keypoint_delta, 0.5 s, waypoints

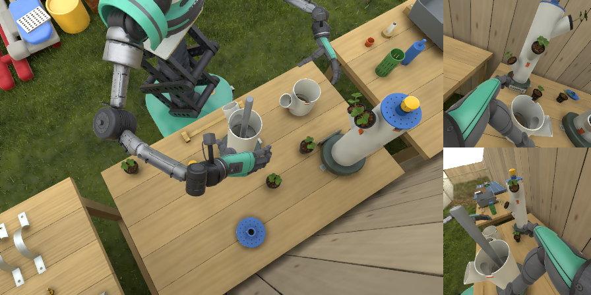R 63 804 286, 10 69 72, 99 1 -15, 96, tips 15 -27 114, 22 122 114, 4 121 116, -13 121 113, -28 116 93. L 362 962 630, -47 56 -68, -82 0 57, 96, tips 15 23 117, 21 -121 114, 4 -122 115, -13 -124 110, -29 -120 90. Base. Camera 1138, 0 95 32, 100 0 0

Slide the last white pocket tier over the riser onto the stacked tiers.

R477532445524476527520472507t500500500i500499501m500500500r500501499l499502498 L506517505503502498505502501t500506496i500497499m500498500r500499500l500500500 B500500500
